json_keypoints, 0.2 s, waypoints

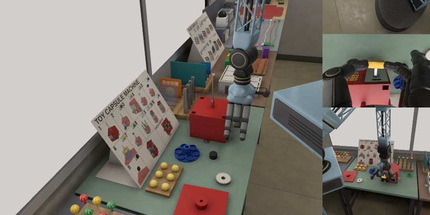R 503 93 96, -5 -1 -100, -72 70 3, 37, tips 0 -32 157, 30 101 174, 0 29 159, -30 104 173. Camera -343 672 785, 82 -24 -52, -32 -94 -7
{"arm": {"points": [509.5, 93.8, 215.8, 523.9, 73.1, 95.1, 483.0, 112.8, 96.8], "thumb": [0.0, -31.5, 157.4], "index": [30.3, 101.0, 174.1], "middle": [0.0, 28.9, 159.2], "ring": [-30.3, 104.3, 172.6]}}

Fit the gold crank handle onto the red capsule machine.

{"arm": {"points": [509.0, 95.8, 201.0, 520.0, 80.7, 80.6, 488.0, 109.1, 81.7], "thumb": [0.0, -14.4, 150.3], "index": [30.3, 100.6, 174.3], "middle": [0.0, 2.7, 147.1], "ring": [-30.3, 108.7, 169.4]}}
